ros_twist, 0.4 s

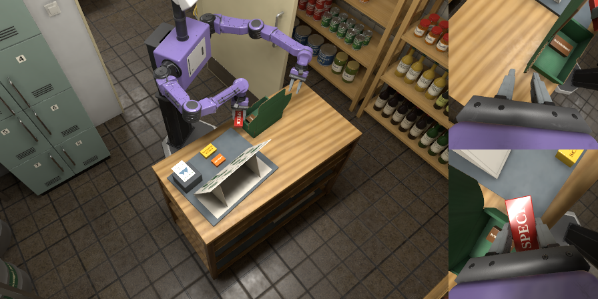R 465 -130 988, 11 -27 -96, -92 -39 1, 49. L 686 139 1062, 2 -50 -87, -100 -5 0, 34. Base. Camera 980 -1237 2583, -26 46 -85, 89 46 -2

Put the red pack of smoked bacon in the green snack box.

right_twist: {linear: {x: 0.056, y: 0.170, z: 0.024}, angular: {x: 0.01, y: 0.00, z: 0.67}}
right_gripper: {position: 0.047}
left_twist: {linear: {x: 0.000, y: 0.000, z: 0.000}, angular: {x: 0.00, y: 0.00, z: 0.00}}
left_gripper: {position: 0.034}
cmd_vel: {linear: {x: 0.000, y: 0.000}, angular: {z: 0.000}}
